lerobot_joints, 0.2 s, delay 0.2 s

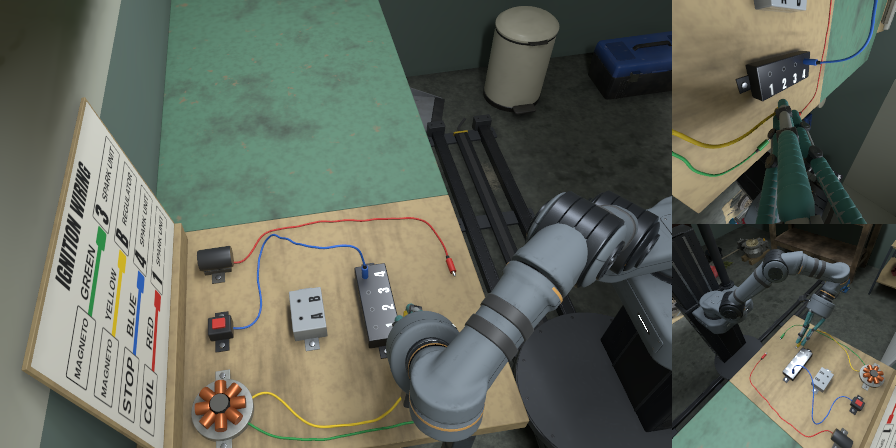R joints -5 -33 42 68 -78 128 -44, 556 74 73, -6 -71 -71, 63 -57 52, 14. Torso joints 578. Base. Camera 693 509 870, -5 -63 -78, -99 14 -5
{"j1.pos": -4.6, "j2.pos": -32.7, "j3.pos": 41.6, "j4.pos": 68.1, "j5.pos": -78.1, "j6.pos": 127.6, "j7.pos": -43.8, "grip.pos": 11, "t1.pos": 577.5, "forward.pos": 0.0, "left.pos": 0.0, "turn_left.pos": 0.0}

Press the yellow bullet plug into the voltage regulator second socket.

{"j1.pos": -0.6, "j2.pos": -28.7, "j3.pos": 38.9, "j4.pos": 59.3, "j5.pos": -72.5, "j6.pos": 124.6, "j7.pos": -39.2, "grip.pos": 0, "t1.pos": 577.5, "forward.pos": 0.0, "left.pos": 0.2, "turn_left.pos": 0.0}
